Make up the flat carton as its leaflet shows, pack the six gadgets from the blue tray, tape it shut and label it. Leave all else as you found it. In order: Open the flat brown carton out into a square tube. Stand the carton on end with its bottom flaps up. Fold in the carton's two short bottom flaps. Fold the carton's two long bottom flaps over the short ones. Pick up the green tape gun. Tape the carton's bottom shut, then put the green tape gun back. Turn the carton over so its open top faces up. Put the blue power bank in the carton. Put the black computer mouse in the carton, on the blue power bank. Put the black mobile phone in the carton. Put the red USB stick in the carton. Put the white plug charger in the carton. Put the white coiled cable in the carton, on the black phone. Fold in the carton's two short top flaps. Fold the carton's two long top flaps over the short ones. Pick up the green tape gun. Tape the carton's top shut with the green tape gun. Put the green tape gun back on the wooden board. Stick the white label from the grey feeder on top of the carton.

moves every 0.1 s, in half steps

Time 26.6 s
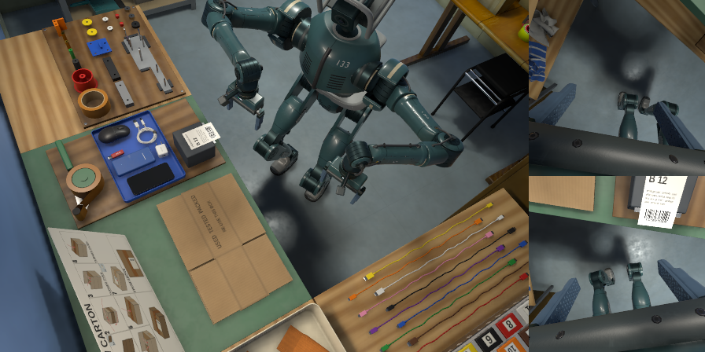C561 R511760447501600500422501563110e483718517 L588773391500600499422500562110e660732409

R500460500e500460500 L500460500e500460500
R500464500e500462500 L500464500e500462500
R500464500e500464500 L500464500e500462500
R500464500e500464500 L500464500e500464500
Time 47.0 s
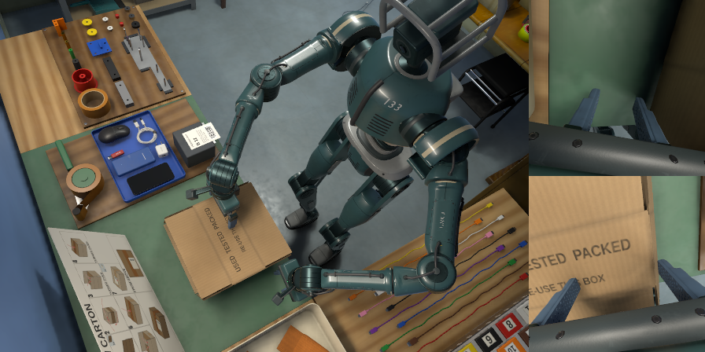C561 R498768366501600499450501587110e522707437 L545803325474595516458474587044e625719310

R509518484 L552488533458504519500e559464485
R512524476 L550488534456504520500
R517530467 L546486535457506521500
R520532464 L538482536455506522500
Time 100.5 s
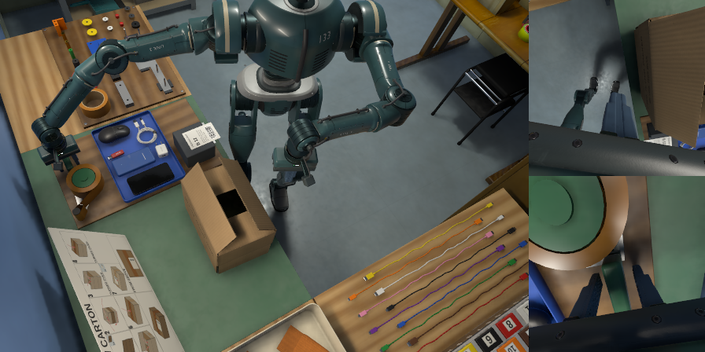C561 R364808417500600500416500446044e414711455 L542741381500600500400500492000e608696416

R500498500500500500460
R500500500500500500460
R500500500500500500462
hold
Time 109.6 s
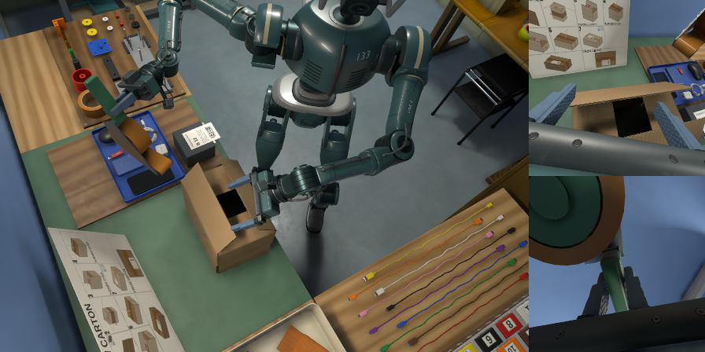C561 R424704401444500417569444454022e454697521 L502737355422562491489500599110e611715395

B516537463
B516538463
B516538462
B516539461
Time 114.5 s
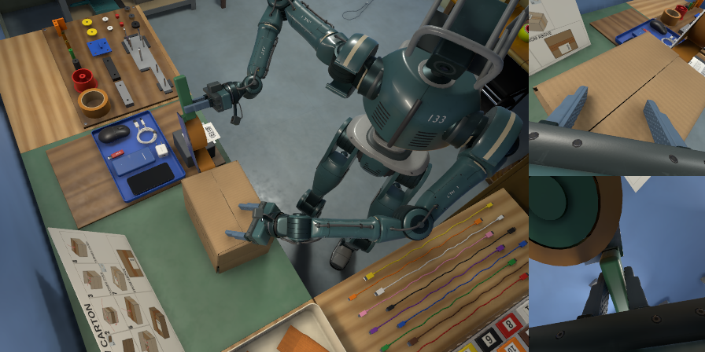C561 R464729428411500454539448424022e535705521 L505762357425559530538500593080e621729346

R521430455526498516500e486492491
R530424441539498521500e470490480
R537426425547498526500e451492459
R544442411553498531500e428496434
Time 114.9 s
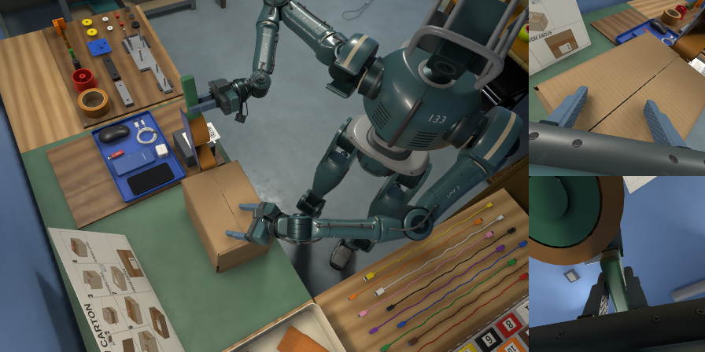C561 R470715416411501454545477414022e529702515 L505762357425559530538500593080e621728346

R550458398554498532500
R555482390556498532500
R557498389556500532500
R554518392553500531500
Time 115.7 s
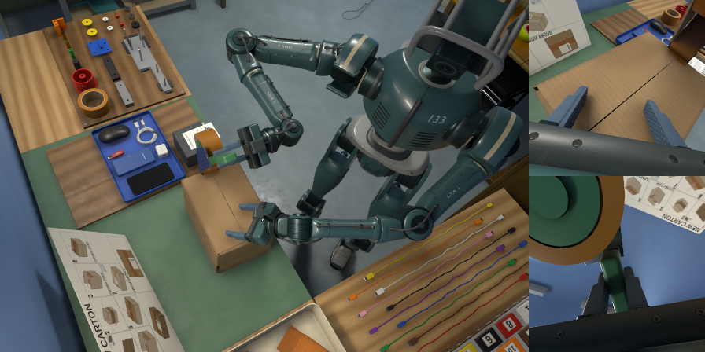C561 R492716375412499453538556427022e503705465 L505762357425559530538500593080e621729346

R523514450
R522508453
R520508453
R512508470
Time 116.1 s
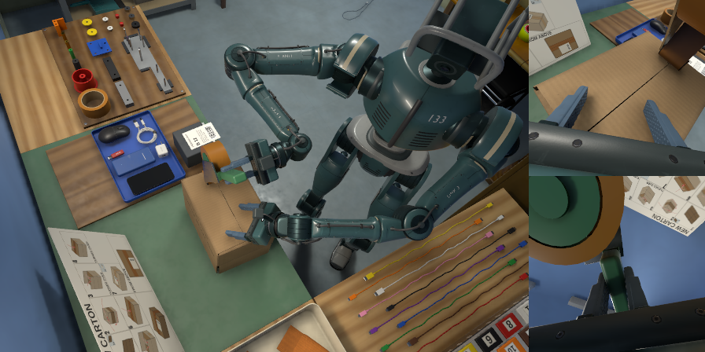C561 R498717365412499453537559429022e503706452 L505762357425559530538500593080e621729346

hold
hold
hold
R495508498 L505504496498494494460
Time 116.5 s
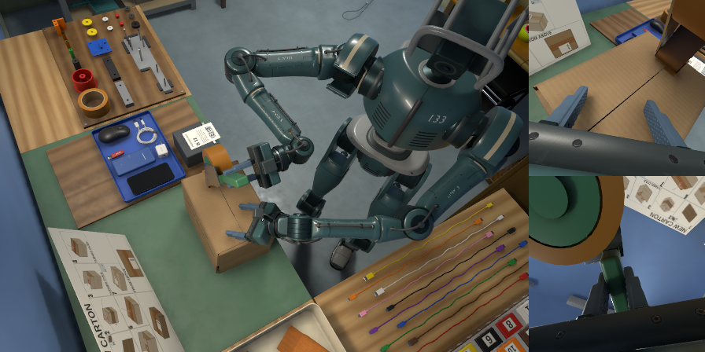C561 R498716364412499453538559429022e503706450 L505762357425559530538500593080e621729346

L509484494498486494460
L513480495499472498460e526498473
R499506503494500496500 L519488499501458502460e535524480
R499506503 L525498499500450504460e534542493
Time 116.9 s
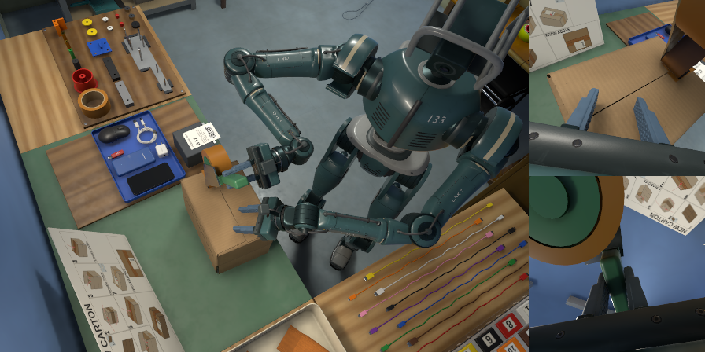C561 R498717363412499453537559429022e503706450 L508760357421560515519501598047e627730341

L528498495500444506460e526548505
L530498494498442507462e517546515
L531498496499440509500
L520498513497450519500
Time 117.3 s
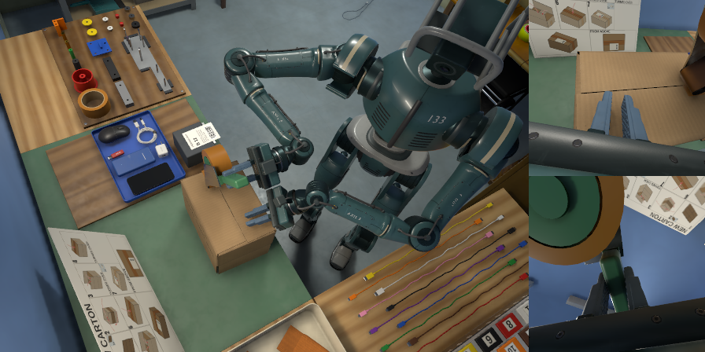C561 R498717363412499453537559429022e503706450 L515759356419556481477501597011e631740344

L507500540489466532500
L496502566484482545500
L489500582478492554500e508564568
R503508490 L490510573481498544500
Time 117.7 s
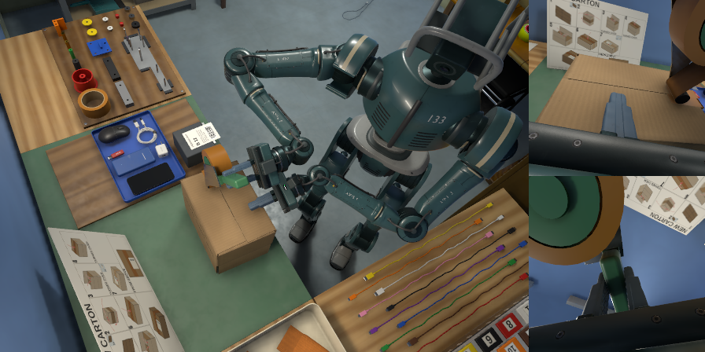C561 R498717363412499453537559429022e503706450 L515759369411526463461500592000e632754357

R513508473 L495530543488500524500
R522506457 L499534513495500509500
R526506447 L500524500
R528506441
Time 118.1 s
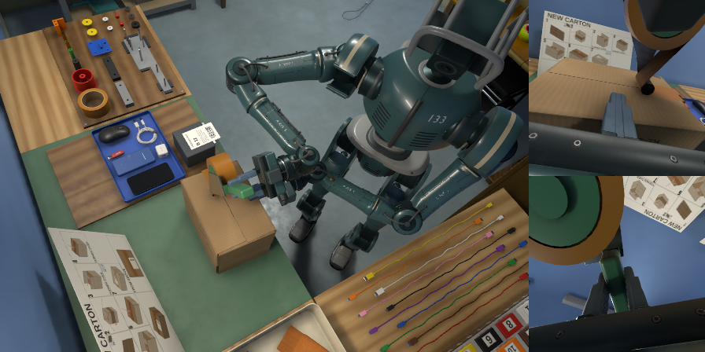C561 R503716355412499453537559429022e505707440 L515762375408511462462500592000e633758363

R529508439
R529508437
R529508437
R529508439
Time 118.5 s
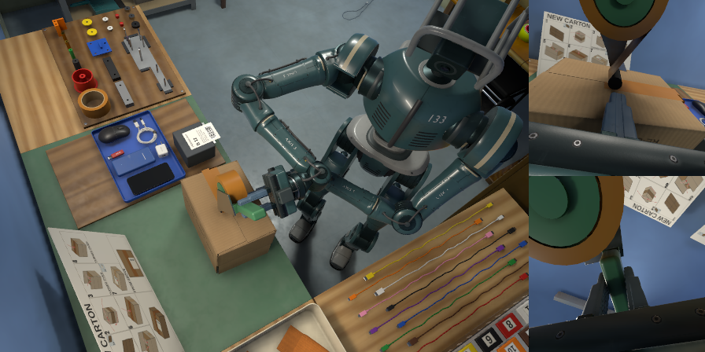C561 R509717344412499453537559429022e510708426 L515762376408511462462500592000e633759363

R528508440e531500443
R527508442
R527506442
R527506442
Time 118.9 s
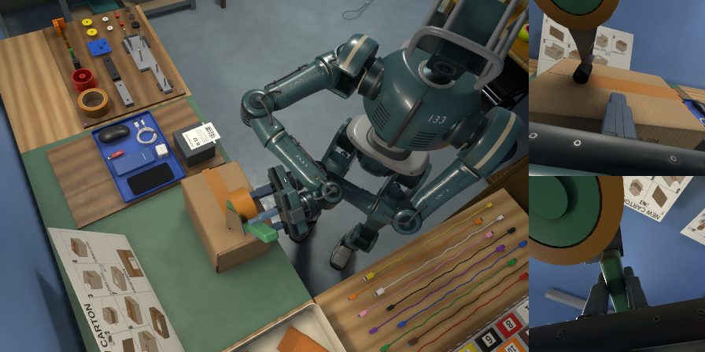C561 R516717330412500453537559429022e517708413 L515762376408511462462500592000e633759363

R525506445
R524508445497498499500
R527508442503498501500
R530516434513500506500
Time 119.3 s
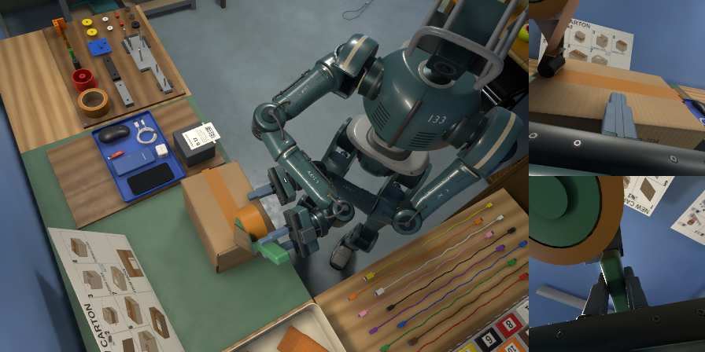C561 R522717318412499453537561430022e525709403 L515762376408511462462500592000e633759363

R536526423525500514500
R539538420533500519500
R537552425540500521500
R528564441540500521500
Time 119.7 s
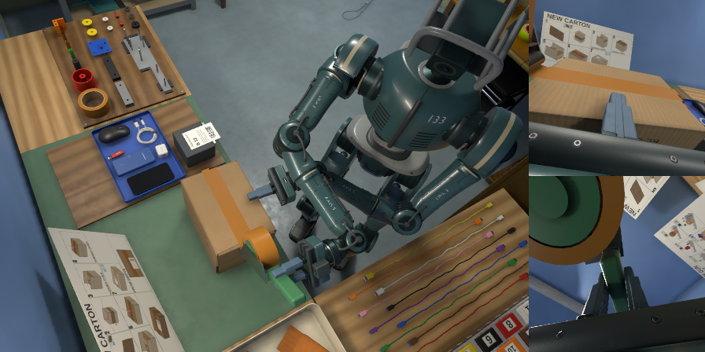C561 R531725302411500454528579445022e542711391 L515762376408511462462500592000e633759363

R516568464539498521500
R503560486531498518500
R490542508522500511500
R487526516513500506500
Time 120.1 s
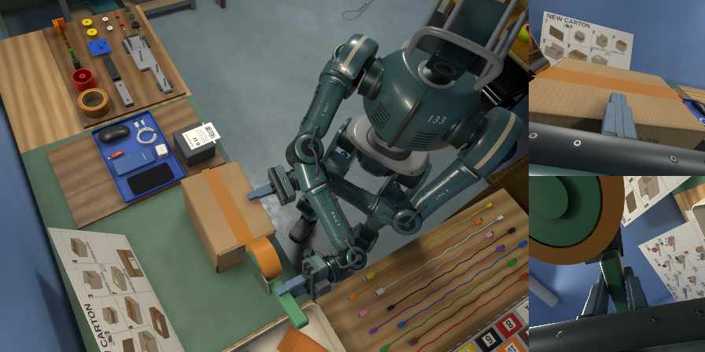C561 R533737298412500453519591464022e548716388 L515762376408511462462500592000e633759363

R485518517 L502524493502498493500
R485520512
R488526509
R490534508
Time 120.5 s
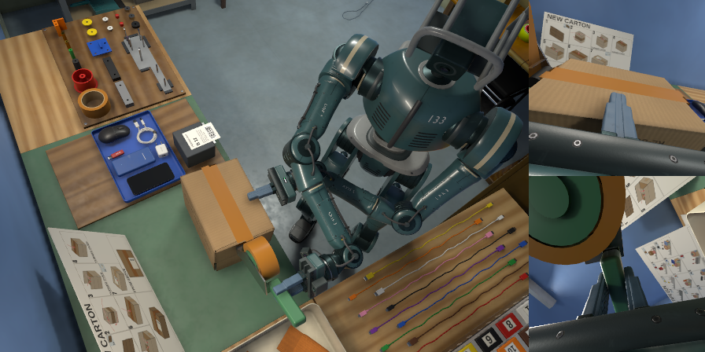C561 R532742299412500452520591464022e547718389 L515762376408510462462499592000e633759363

R490542508
R490536506
R490520506
hold
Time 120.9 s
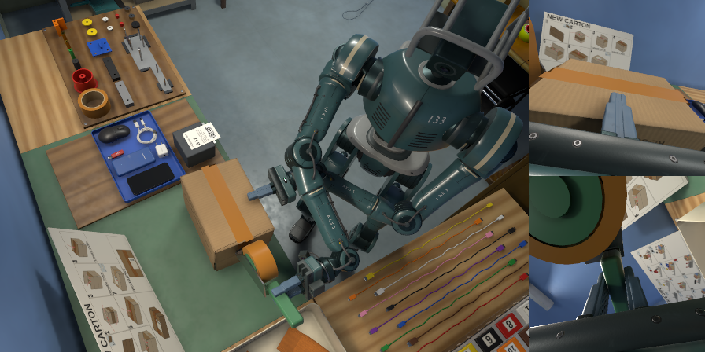C561 R532748300412500452520591464022e549722389 L515762376408510462462499592000e633759363

hold
R502482484497502499500
R509458468487502494500
R507424484475500486500
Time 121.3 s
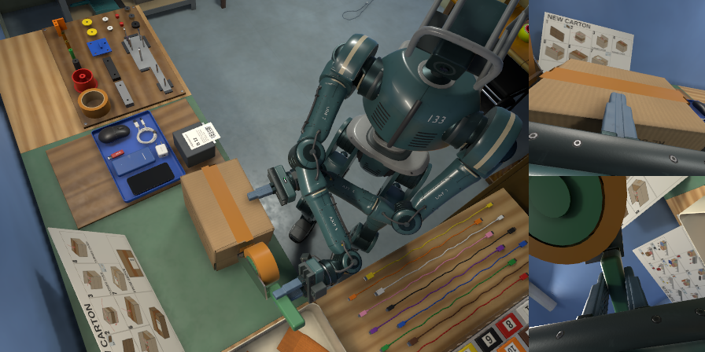C561 R533744296412500453521589459022e552721388 L515762376408510462462500592000e633759363

R488402518469500482500
R474388538465500482500
R470386544465500482500e428442531
R469386547465500482500
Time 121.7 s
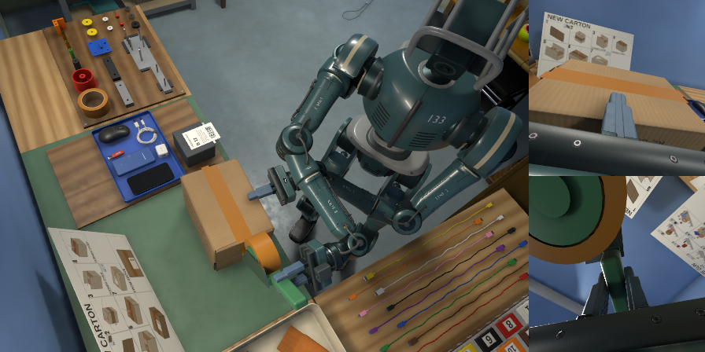C561 R530722303412500453533572439022e540710392 L515762376408510462462500592000e633759363

R469394551465500482500
R461414565470500484500
R452438579476500488500 L501520491
R443464594479502491500 L502498488503500490500
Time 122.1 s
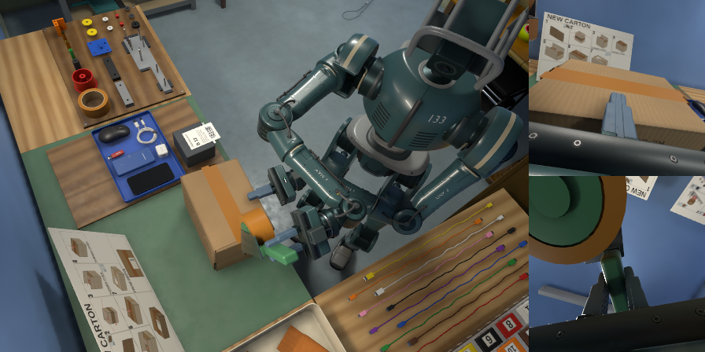C561 R523703316412501452541551425022e525703403 L515762376408511462462500592000e633759363

R439480606484502491500 L504474483503502486500
R438488611486500493500 L507466474503508480500
R439488612486500493500 L511474468505514474500e505456436
R439490612484502493500 L514484464505518470500
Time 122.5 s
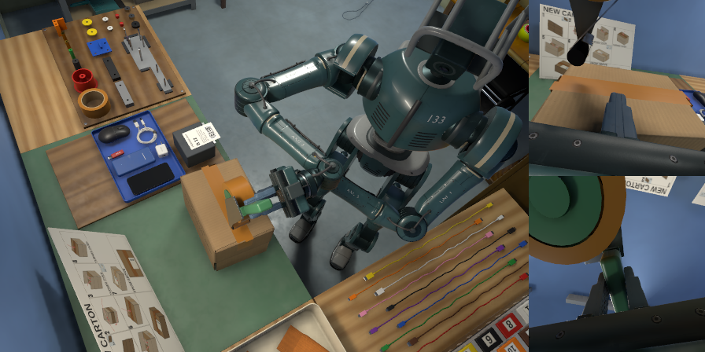C561 R510700340412501452544539419022e510704424 L516757371409525468467502594000e634753355

R440494610484502493500 L516488464505520470500
R438498611484500491500 L518488463505520470500
R439500612483500490500 L518488465505518470500
R441504612481502490500 L518488465505518468500
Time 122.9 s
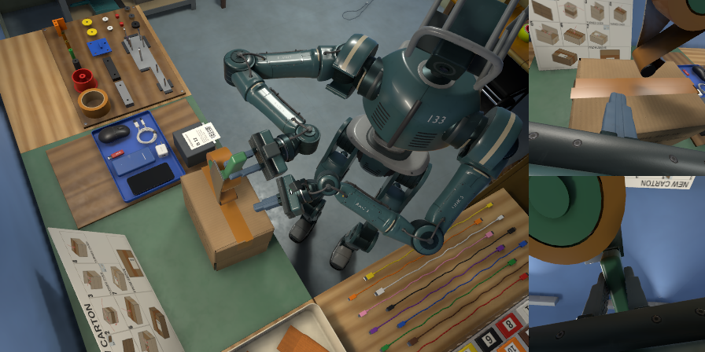C561 R497699364412501452546524415022e503705452 L520754362413545481481505598000e635741341

R440508610478502489500 L518490465505520468500
R440508610478500489500 L519490462505518470500
R442508609480500488500 L520490464505518470500
R441508612480502488500 L520488464506518467500
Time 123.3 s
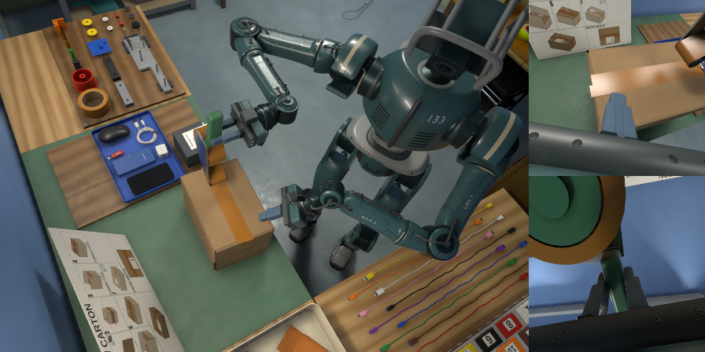C561 R485701387412500452548506412022e508704485 L523752354424565494496505600000e636727333

R440508610481502490500 L521488466507520469500
R440510610481502490500e582476631 L522488463505520470500
R440510610480502488500e592480612 L521488466504518473500
R440508610478502487500e596486600 L512492482503510481500
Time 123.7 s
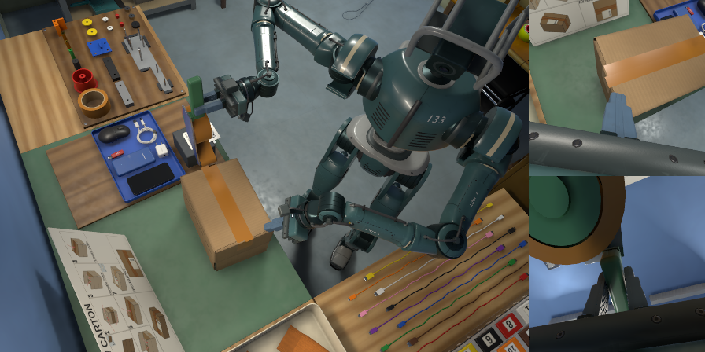C561 R472703411412500453547487412022e526699512 L528749346440580506511501599000e634718331

R443512606480504487500e588492575 L505496496502504493500
R456532591480516478500
R470554570480530467500
R477562556479536463500
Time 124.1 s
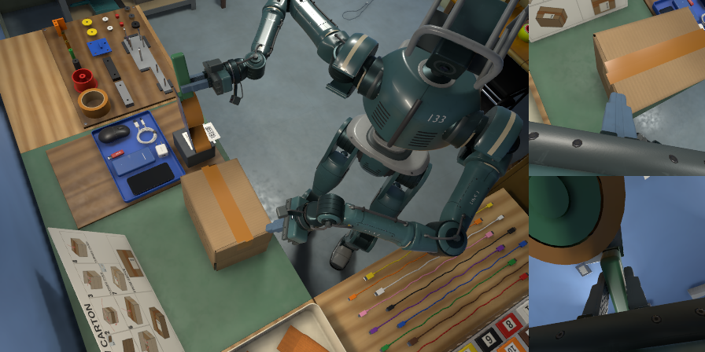C561 R463710431408508463533466412022e538698523 L528748346443582507513500599000e634716331

R479564556481536462500
R480564558481536462500
R480564558481536462500
R482564557481538462500e492510497
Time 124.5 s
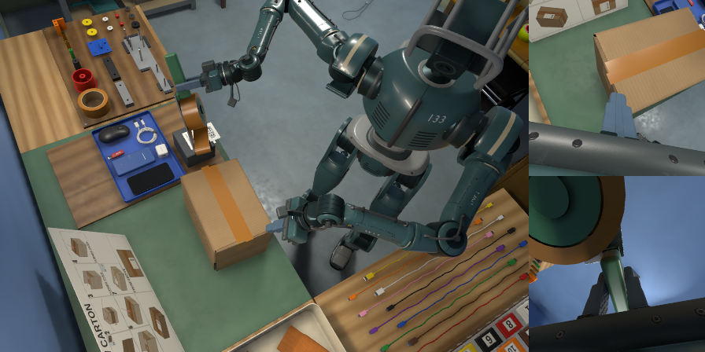C561 R458725444406531485497449414022e537698522 L528748346443582507513500599000e634716331

R484564558481538462500
R484562556481536462500 L500500500
R485562555481536462500
R487564555480536461500
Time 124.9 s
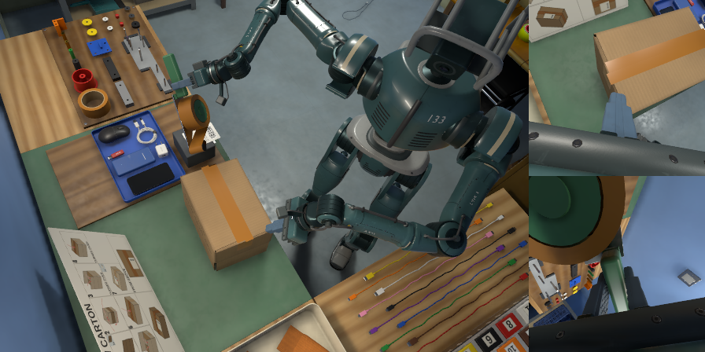C561 R454739456417555504459443429022e535699521 L528748345443582507513500599000e634717331

R487564555478536461500
R487562555478536461500e491510493
R488560552481536462500e487512490
R490560551481536462500
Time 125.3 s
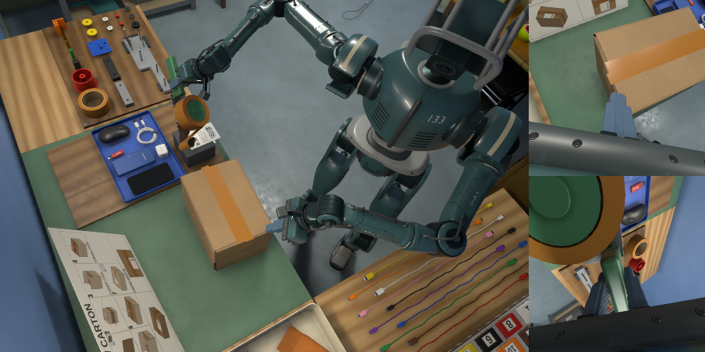C561 R451753468439578513427450453022e533700519 L528749346443582507513500599000e634717331

R490560551481536462500
R492560550478536461500
R491558549478536461500
R491558549479536463500
